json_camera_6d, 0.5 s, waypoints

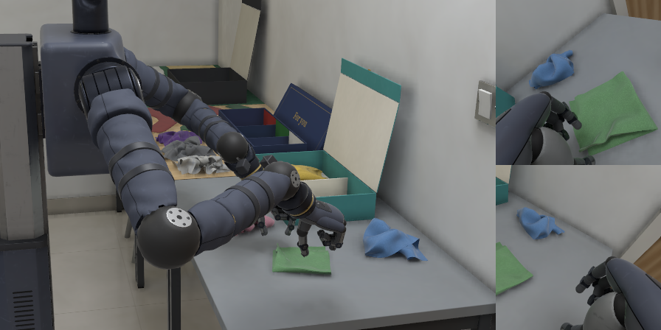R 145 167 1540, -3 83 55, 94 -16 30, 29, tips 15 16 125, 15 77 126, 6 43 74, -10 40 66, -21 39 59. L 67 153 1792, -1 98 19, -100 0 -7, 24, tips 15 -19 125, 15 -74 126, 6 -43 74, -10 -40 66, -22 -39 59. Base. Camera 1556, 2 -95 -31
{"right": {"position": [0.145, 0.167, 1.540], "rotation": [-0.342, -0.529, 0.777, 0.939, -0.162, 0.303], "gripper": 0.029, "thumb": [0.015, 0.016, 0.125], "index": [0.015, 0.077, 0.126], "middle": [0.006, 0.043, 0.074], "ring": [-0.010, 0.040, 0.066], "little": [-0.021, 0.039, 0.059]}, "left": {"position": [0.067, 0.153, 1.792], "rotation": [0.070, 0.186, -0.980, -0.998, 0.003, -0.070], "gripper": 0.024, "thumb": [0.015, -0.019, 0.125], "index": [0.015, -0.074, 0.126], "middle": [0.006, -0.043, 0.074], "ring": [-0.010, -0.040, 0.066], "little": [-0.022, -0.039, 0.059]}, "base": [0.000, 0.000, 0.000]}

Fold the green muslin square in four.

{"right": {"position": [0.145, 0.167, 1.540], "rotation": [-0.342, -0.529, 0.777, 0.939, -0.162, 0.303], "gripper": 0.028, "thumb": [0.015, 0.016, 0.125], "index": [0.015, 0.076, 0.126], "middle": [0.007, 0.043, 0.074], "ring": [-0.010, 0.040, 0.066], "little": [-0.022, 0.039, 0.059]}, "left": {"position": [0.088, 0.150, 1.749], "rotation": [-0.521, 0.159, -0.839, -0.850, -0.181, 0.494], "gripper": 0.024, "thumb": [0.015, -0.019, 0.125], "index": [0.015, -0.074, 0.126], "middle": [0.006, -0.043, 0.074], "ring": [-0.010, -0.040, 0.065], "little": [-0.022, -0.039, 0.059]}, "base": [0.000, 0.000, 0.000]}
